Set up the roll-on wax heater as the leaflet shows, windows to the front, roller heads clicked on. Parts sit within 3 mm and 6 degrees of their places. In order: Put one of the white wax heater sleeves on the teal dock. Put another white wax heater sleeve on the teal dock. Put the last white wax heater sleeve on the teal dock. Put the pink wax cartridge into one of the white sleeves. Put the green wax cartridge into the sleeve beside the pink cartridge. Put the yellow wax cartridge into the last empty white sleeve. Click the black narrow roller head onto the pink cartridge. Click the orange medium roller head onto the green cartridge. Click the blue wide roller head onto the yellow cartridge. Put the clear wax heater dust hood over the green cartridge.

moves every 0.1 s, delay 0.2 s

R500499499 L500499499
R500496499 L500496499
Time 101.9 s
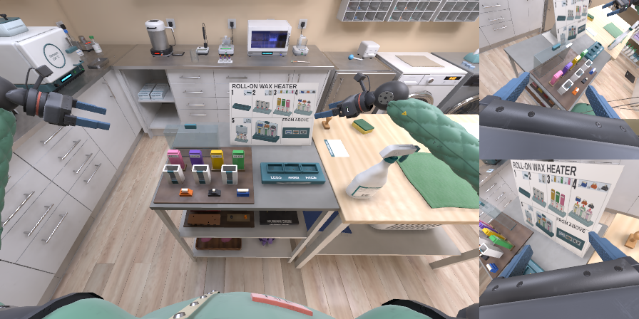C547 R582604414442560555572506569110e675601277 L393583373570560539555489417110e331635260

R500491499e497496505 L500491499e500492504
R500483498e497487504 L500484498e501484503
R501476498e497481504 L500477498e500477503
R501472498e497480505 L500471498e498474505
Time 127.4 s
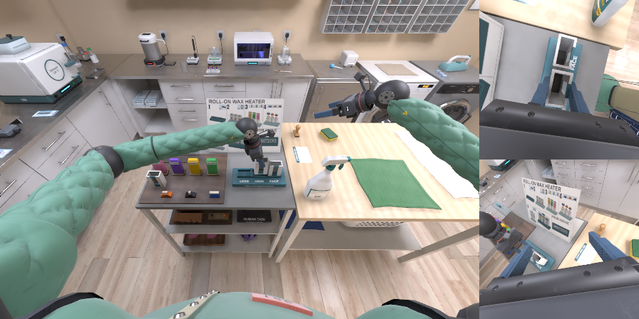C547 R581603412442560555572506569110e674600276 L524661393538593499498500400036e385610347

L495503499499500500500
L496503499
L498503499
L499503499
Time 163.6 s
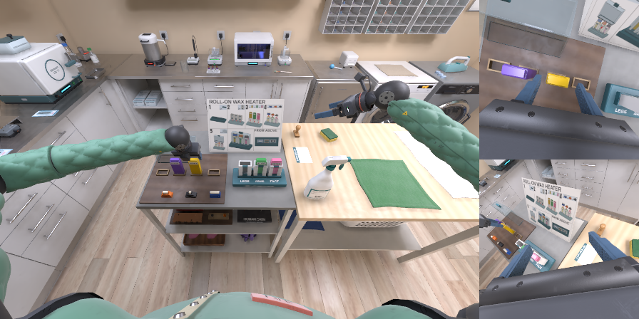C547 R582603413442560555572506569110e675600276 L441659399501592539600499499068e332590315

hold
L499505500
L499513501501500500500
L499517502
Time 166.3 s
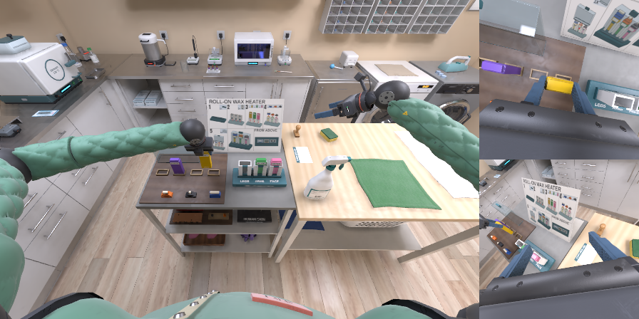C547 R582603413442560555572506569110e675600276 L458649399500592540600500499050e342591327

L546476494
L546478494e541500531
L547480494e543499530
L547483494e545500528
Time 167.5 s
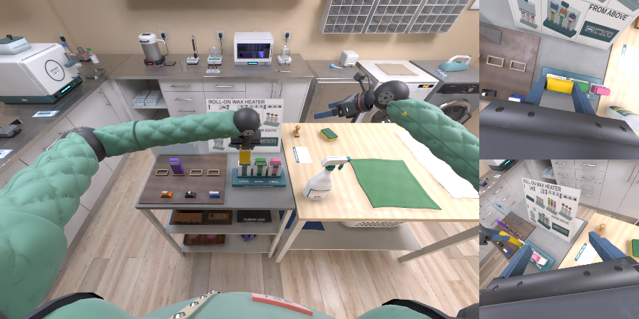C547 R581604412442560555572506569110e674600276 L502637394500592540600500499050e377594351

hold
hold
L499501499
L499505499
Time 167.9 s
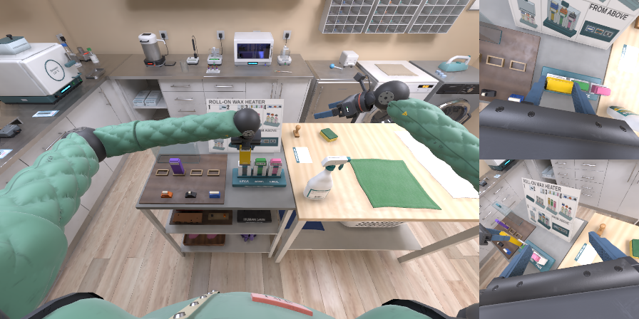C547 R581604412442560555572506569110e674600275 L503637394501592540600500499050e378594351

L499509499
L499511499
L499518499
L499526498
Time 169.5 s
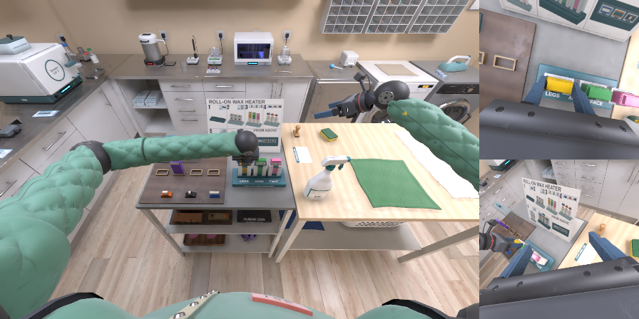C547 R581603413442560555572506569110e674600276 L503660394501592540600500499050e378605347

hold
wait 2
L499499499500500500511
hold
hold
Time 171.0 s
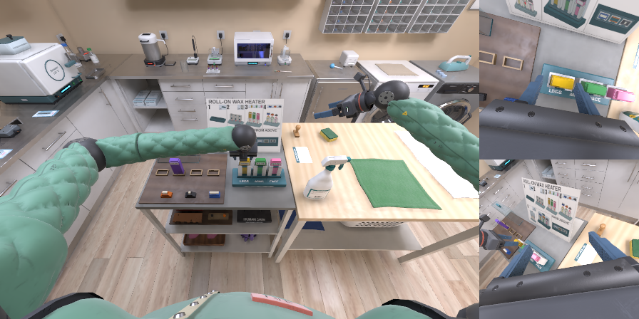C547 R581603412442560555572506569110e674600275 L499652392501592539600500499067e374601347

L452514476e460497472
L453518477499500500500e461498470
L454520477e463500468
L453521477e464499466
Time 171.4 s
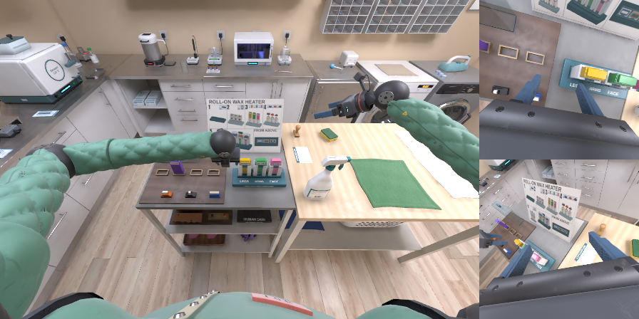C547 R581603413442560555572506569110e675600276 L481653384501592539600500499070e357599336

L454520477e465497465
L454522477e467496464
L454522478
L456523479499500500500
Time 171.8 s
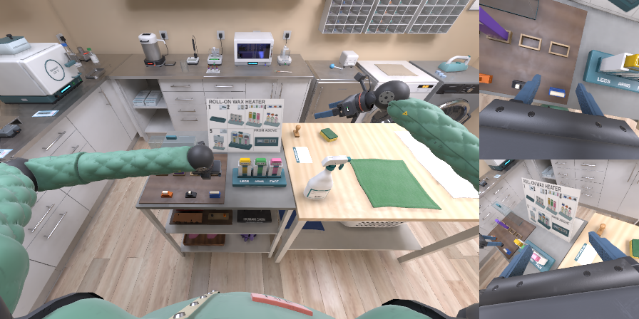C547 R581603413442560555572506569110e675600276 L462662375501592538600500499070e340598321

L457525480
L467523485
L479519491
L490512497
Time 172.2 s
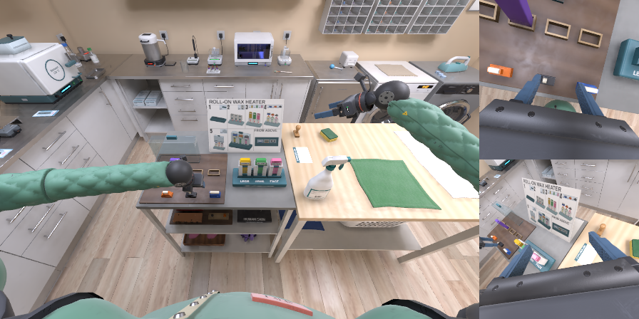C547 R582603413442560555572506569110e675600276 L444672367501593538600500498070e327596305

Le501499503
hold
hold
hold
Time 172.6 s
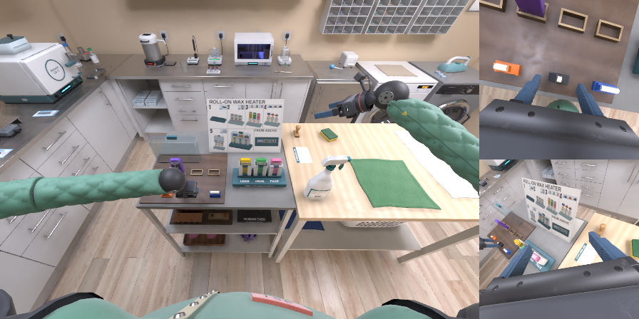C547 R582603413442560555572506569110e675601277 L439678365501593537600500498070e324595301

L499507500
L499516502
L499522503
L500520503
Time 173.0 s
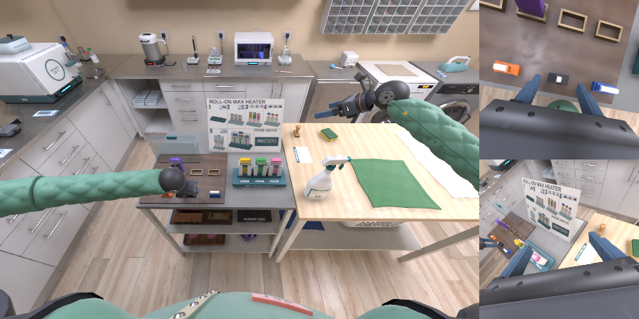C547 R582603413442560555572506569110e675600276 L439679365501593538600500499070e324595301

L500515502
L499507501
L499502500
hold
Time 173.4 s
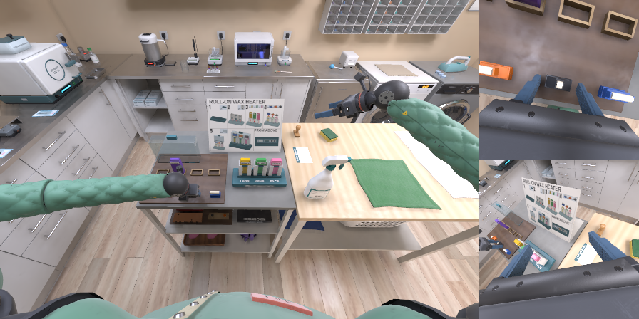C547 R582603413442560555572506569110e675601276 L439687367501593537600500499070e326599301

L499499498500500500469
L499499499
hold
hold
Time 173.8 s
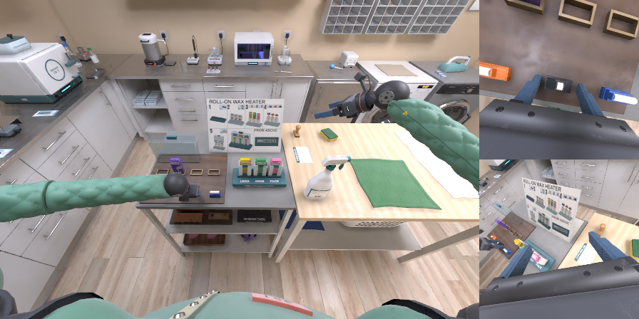C547 R582603413442560555572506569110e675600276 L439688367501593537600500499066e326599301

hold
hold
L500490499
L503479499e501492507
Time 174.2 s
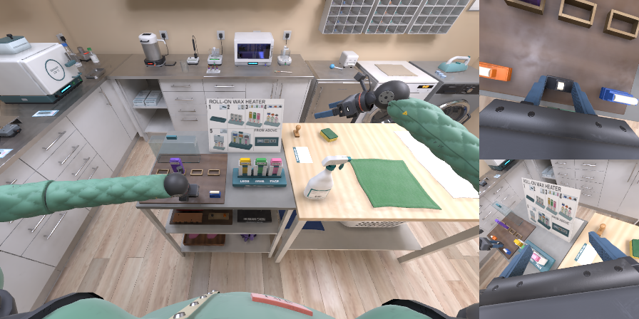C547 R582603413442560555572506569110e675600276 L439688367501593537600500499050e326599301

L511468502
L521463505
L533464508
L542466511e529505538
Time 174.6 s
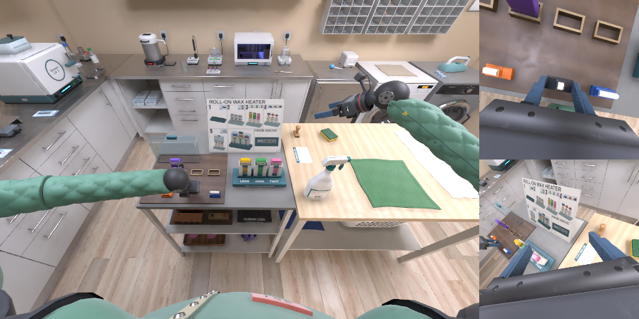C547 R582603413442560555572506569110e675601276 L442679368501593538600500499050e327597303

L546471512e535505543
L548474512
L550477512
L551478513
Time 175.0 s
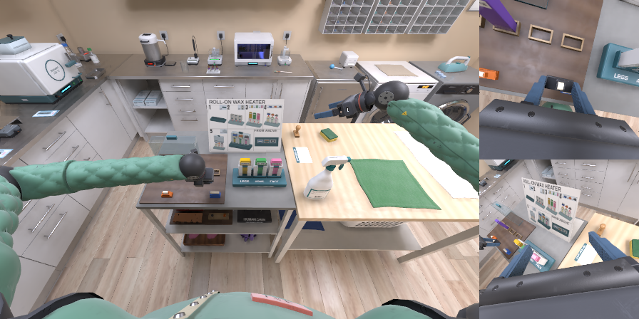C547 R582604413442560555572506569110e675601276 L459666372500593537600500499050e337598317

L552480513e548507540
L551482512e548504538
L551483513e550503536
L551485513e551505532
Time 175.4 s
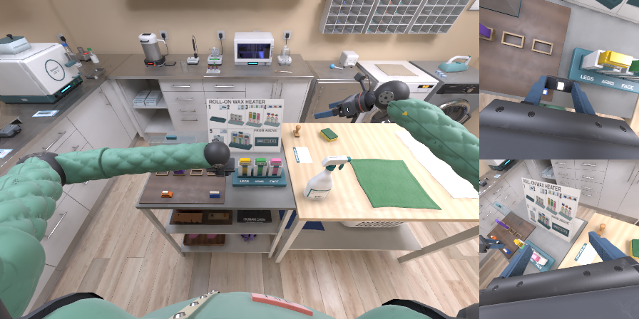C547 R581604413442560555572506569110e675600276 L481658378500593537600500499050e354602332

L553484513501500499500e554503531
L553485513
L552486513
L552487513
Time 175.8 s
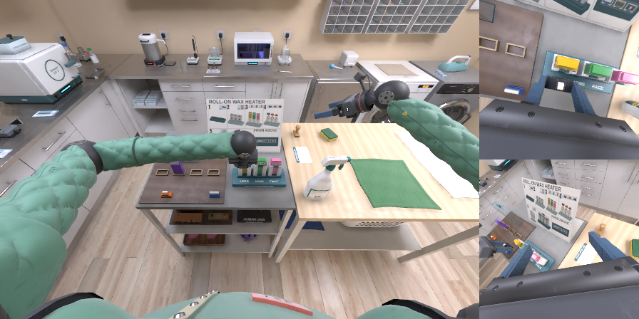C547 R581603413442560555572506569110e674600276 L503652383501593537600500499050e374603346

L553489513
L552492513
L548496512
L539502510
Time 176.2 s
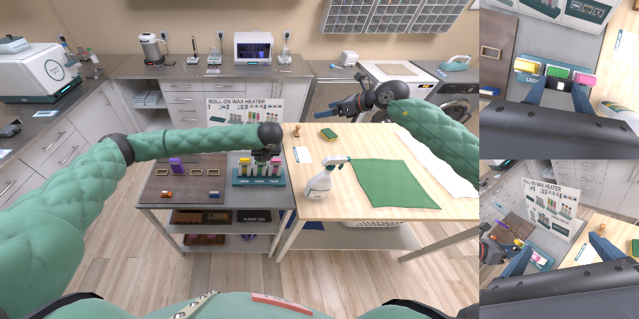C547 R581603412442560555572506569110e674600276 L525648389501593538600500499050e396603355

L524507506e529501505
L511510502
L501506499
L498503498
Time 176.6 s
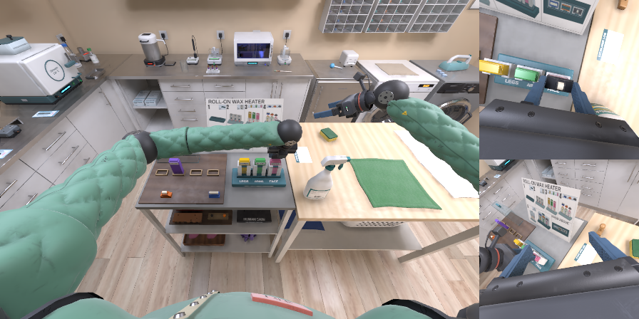C547 R580603412442560555572506569110e673600276 L538650393501593538600500499050e412604359

hold
hold
hold
hold
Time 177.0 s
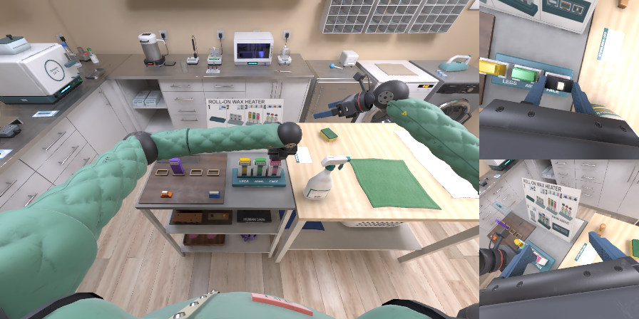C547 R580603412442560555572506569110e674600276 L539651393501593538600499499050e413605359

L499500499
L497503499501500500500
L497505498
L498506498
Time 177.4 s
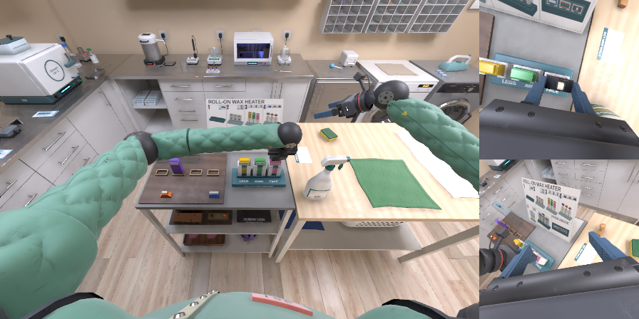C547 R580603412442560555572506569110e674600276 L539652393501593538600500499050e413605358

L499507499
L499508499
L499509498
L499511499
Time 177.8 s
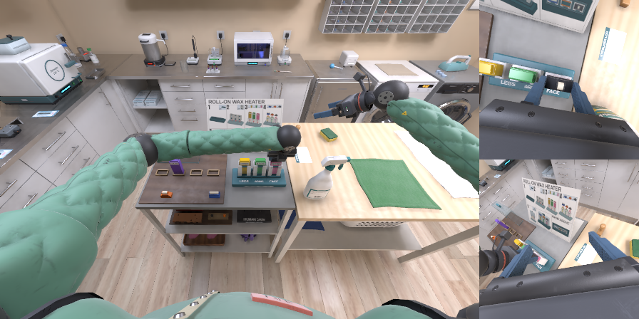C547 R580603412442560555572506569110e674600276 L539654393501592539600499499050e412606358

L499511499
L499507499
L499504499
L499500499
L499497499
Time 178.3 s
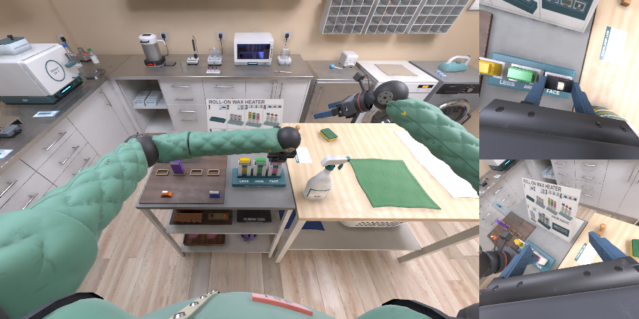C547 R581604413442560555572506569110e674601277 L539656394501592539600500499050e413607358

L498494499
hold
L499495498
hold
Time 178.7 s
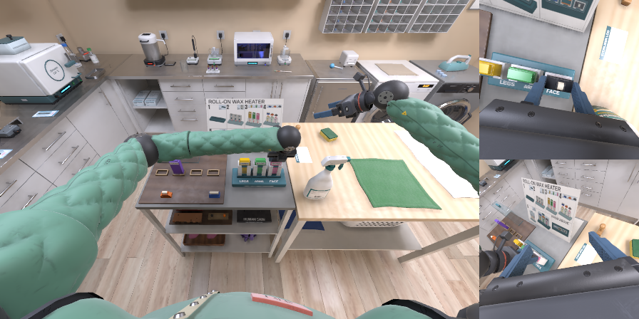C547 R581604413442560555572507569110e674600276 L539655393501592538600500499050e412606358

L499497498
hold
hold
L499500499
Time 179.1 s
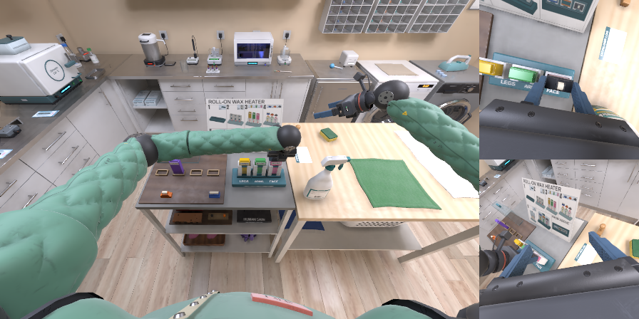C547 R580603412442560555572506569110e674600276 L539654393501592539600500499050e412606358

L499502499
L498502498
L498500498500500500511
L499499499
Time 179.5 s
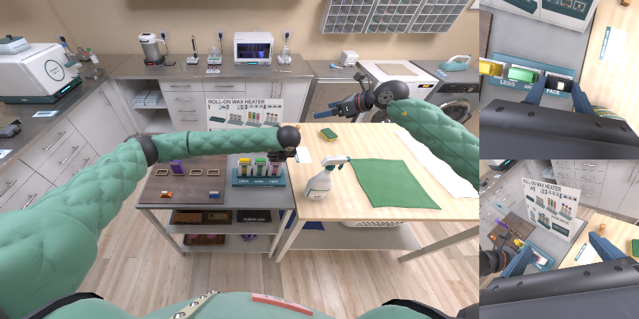C547 R580603412442560555572506569110e674600276 L539655393501592538600500499050e412606358

hold
hold
L499497499
L499489499
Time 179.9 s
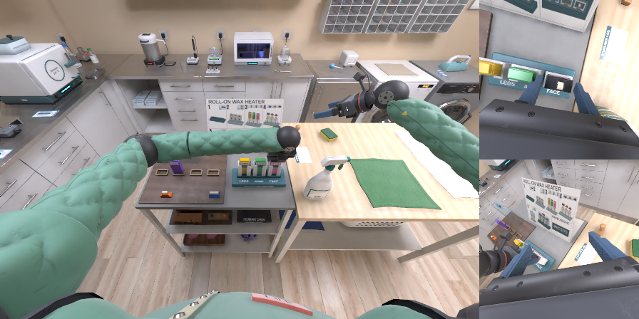C547 R580603412442560555572506569110e674600276 L539655393501592538600500499061e412606358

L497479498
L488470496
L476468494500500500509
L461478490
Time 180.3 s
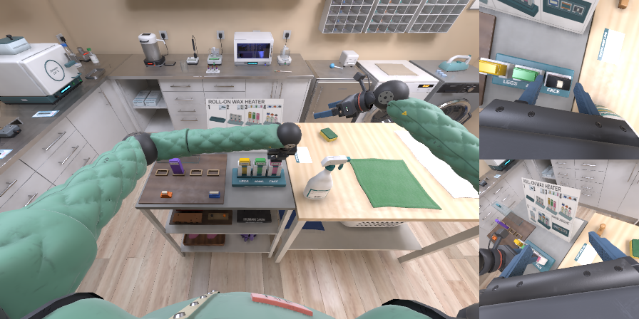C547 R580603412442560555572506569110e674600276 L538650393501592538600500499061e412605358

L450492488
L444504486
L444507487e452499483
L446509487
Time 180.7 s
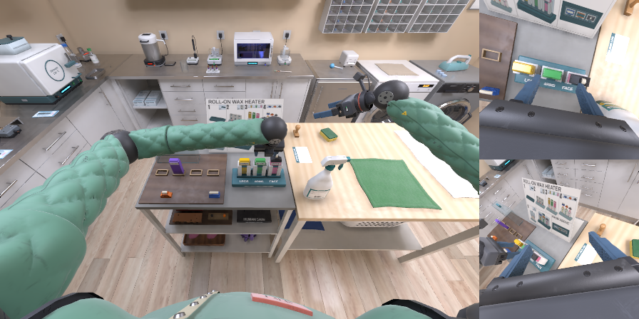C547 R580603412442560555572506569110e674600276 L521643389501592539600500499070e398601356

L446510487
L447512486
L447512487499500500500
L445513487e453496471
